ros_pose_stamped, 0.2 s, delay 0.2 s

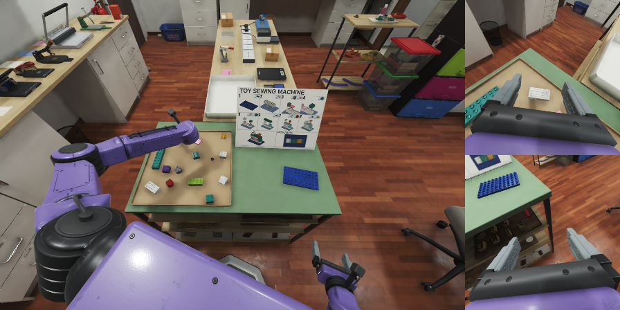R 335 -260 799, 82 0 -57, 0 -100 0, 94. L 583 517 900, 47 68 -56, 82 -57 0, 82. Base. Head 23 54. Camera 118 29 1512, 54 23 -81, 39 -92 0
right_pose: {position: {x: 0.3354, y: -0.2598, z: 0.7992}, orientation: {x: 0.887, y: 0.000, z: 0.462, w: 0.000}}
right_gripper: {position: 0.0940}
left_pose: {position: {x: 0.5830, y: 0.5168, z: 0.8996}, orientation: {x: -0.783, y: -0.407, z: -0.417, w: 0.219}}
left_gripper: {position: 0.0819}
base: {forward: 0.0000, left: 0.0000, turn_left: 0.000}
head: {pan: 0.401, tilt: 0.938}

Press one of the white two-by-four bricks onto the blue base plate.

right_pose: {position: {x: 0.3354, y: -0.2595, z: 0.7993}, orientation: {x: 0.887, y: 0.000, z: 0.462, w: 0.000}}
left_pose: {position: {x: 0.5960, y: 0.5302, z: 0.8591}, orientation: {x: -0.781, y: -0.413, z: -0.415, w: 0.217}}
left_gripper: {position: 0.0820}
base: {forward: -0.0002, left: 0.0000, turn_left: 0.000}
